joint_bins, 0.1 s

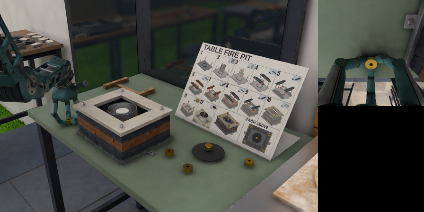R joints -19 17 70 17 -50 153, 506 170 15, 0 0 -100, -78 -63 0, 23, tips 0 -20 151, 17 10 151, -17 10 151. Torso joints 826. Base. Camera -330 -630 603, 81 40 -44, 44 -90 -2

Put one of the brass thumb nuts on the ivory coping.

128 128 129 128 127 128 14 128 128 128 127 128 128 129 127 127 128 128 128 128
